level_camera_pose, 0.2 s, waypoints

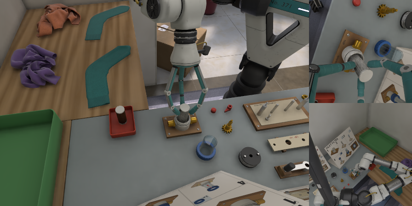R 86 500 355, 4 90 -44, 5 -44 -89, 30, tips 0 -19 198, 19 12 199, -19 12 199. Camera 593, -1 80 61, 100 1 0
R522625339504590456505456411030t500500500i500500500m500500500

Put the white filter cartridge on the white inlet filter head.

R522625339504590456505456411041t500492500i505503500m495503500
